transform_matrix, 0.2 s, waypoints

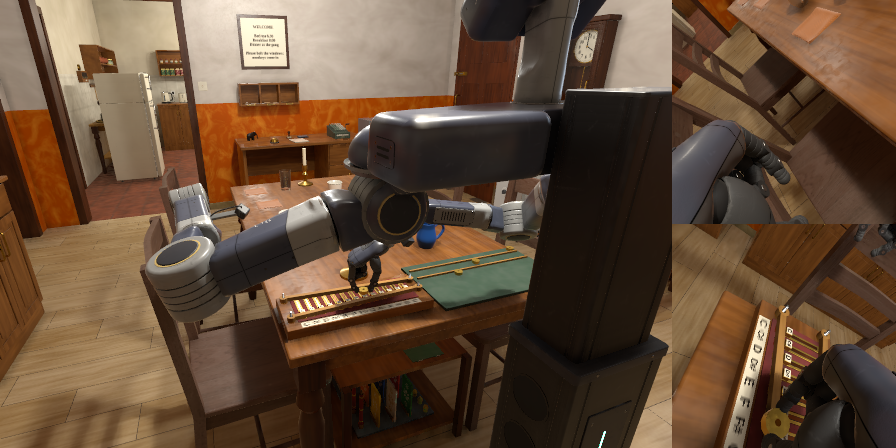R 387 114 855, -1 -1 -100, 24 97 -1, 10, tips 15 29 124, 15 64 125, 7 45 62, -10 42 56, -22 41 51. L 499 470 931, 0 -1 -100, -99 15 0, 18, tips 15 -24 124, 15 -70 125, 6 -43 74, -10 -40 66, -21 -39 60. Base. Camera -413 464 1375, 88 -30 -36, -33 -94 -1
right matrix: -0.971 0.239 -0.008 0.387 0.240 0.971 -0.006 0.114 0.006 -0.007 -1.000 0.855; gripper: 0.010; thumb: 0.015 0.029 0.124; index: 0.015 0.064 0.125; middle: 0.007 0.045 0.062; ring: -0.010 0.042 0.056; little: -0.022 0.041 0.051
left matrix: -0.150 -0.989 -0.001 0.499 -0.989 0.150 -0.006 0.470 0.006 0.000 -1.000 0.931; gripper: 0.018; thumb: 0.015 -0.024 0.124; index: 0.015 -0.070 0.125; middle: 0.006 -0.043 0.074; ring: -0.010 -0.040 0.066; little: -0.021 -0.039 0.060
base: 0.000 0.000 0.000

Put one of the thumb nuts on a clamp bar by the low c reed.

right matrix: -0.967 0.253 -0.001 0.392 0.253 0.967 -0.002 0.179 0.000 -0.002 -1.000 0.855; gripper: 0.000; thumb: 0.016 0.042 0.121; index: 0.017 0.051 0.121; little: -0.021 0.041 0.051
left middle: 0.006 -0.044 0.075
base: 0.000 0.000 0.001
